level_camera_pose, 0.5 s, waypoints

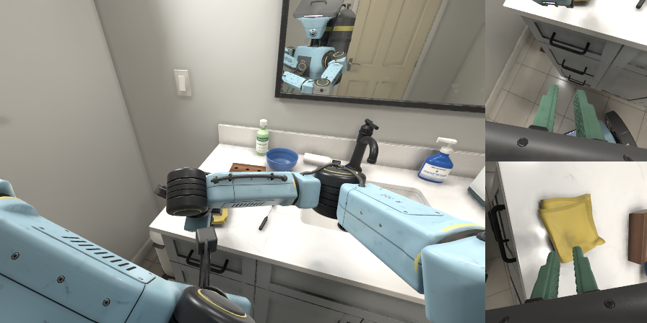R -86 406 386, 5 83 56, 9 -56 83, 19. L -68 376 173, -17 81 57, 96 26 -8, 22. Camera 470, 0 53 85, 100 0 0
R478601347505583556509444583019 L483594293483581557596526492022

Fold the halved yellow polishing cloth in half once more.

R482602358503596529511471595008
